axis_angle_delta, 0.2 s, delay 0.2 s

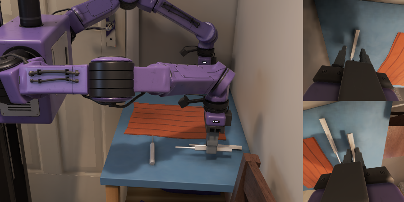R 581 -174 824, 0 0 -100, -7 -100 0, 14. L 620 329 822, 0 0 -100, -18 -98 0, 44. Base. Camera 402 -1087 1377, 1 91 -41, 100 0 2

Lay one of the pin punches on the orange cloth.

right position: -4.8 9.9 1.2; rotation: -0.01 0.00 1.00 31.4; gripper: 0.0
left position: 0.0 0.1 -2.9; rotation: 0.06 -0.05 -1.00 0.5
base: 0.0 0.0 0.0
